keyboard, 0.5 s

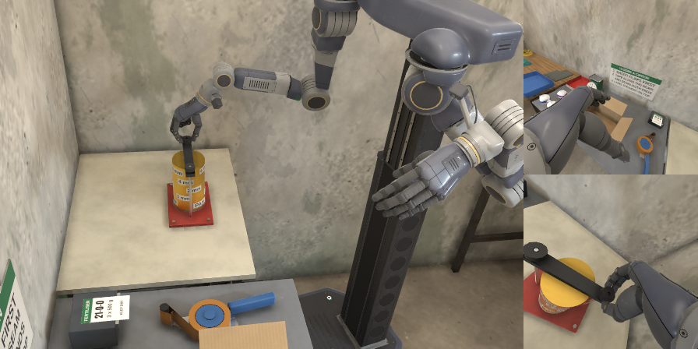R -179 918 1432, 1 100 0, -99 1 -16, 22, tips 14 29 124, 23 67 125, 6 64 125, -10 41 57, -21 41 52. L 276 580 779, -65 71 27, 49 11 87, 96, tips 15 12 123, 21 -106 124, 4 -106 125, -13 -107 122, -28 -104 102. Base. Camera 1132, 4 59 81, 100 -7 0

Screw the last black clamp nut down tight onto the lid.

R> d1 f1 e44 x15 ring 0 2 -1 little -1 2 -2
